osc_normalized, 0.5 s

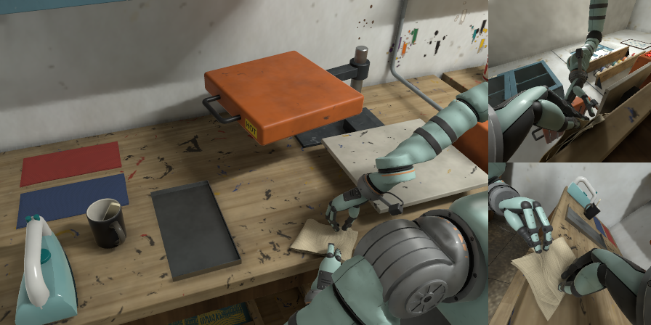R 395 97 33, 0 0 -100, 41 91 0, 5, tips 12 30 105, 18 48 105, 4 48 105. L 334 143 24, 79 -54 -28, -23 16 -96, 0, tips 12 -32 106, 18 -40 105, 3 -42 106. Camera -271 556 832, 75 -24 -61, -32 -95 -1

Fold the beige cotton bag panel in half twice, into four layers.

[-0.045, -0.069, 0.087, 0.000, 0.000, 0.000, 0.89, 0.000, 0.000, 0.000, 0.000, 0.000, 0.000, 0.000, 0.000, 0.000, 0.000, 0.000, 0.000, 0.000, 0.000, 0.000, 1.00, 0.000, 0.000, 0.000, 0.000, 0.000, 0.000, 0.000, 0.000, 0.000]
